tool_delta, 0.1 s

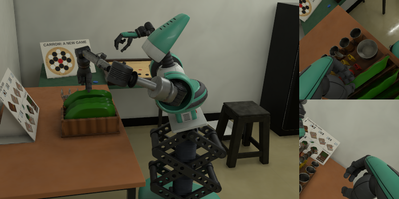R -162 461 2027, -45 89 -9, -87 -46 -19, 18, tips 15 30 125, 24 63 125, 6 63 125, -10 41 66, -22 39 60. L -298 615 1688, 10 95 -29, 17 -31 -94, 0, tips 16 -40 123, 23 -53 125, 6 -52 125, -10 -43 56, -22 -42 51. Base. Camera 816, 2 36 93, 100 -4 0

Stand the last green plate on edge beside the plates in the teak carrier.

R500500500500500500501t500499500i500500500m500500500r500500499l500500500 L499496509505500500500t500491497i499507497m499507495r500500500l501501501 B500500500
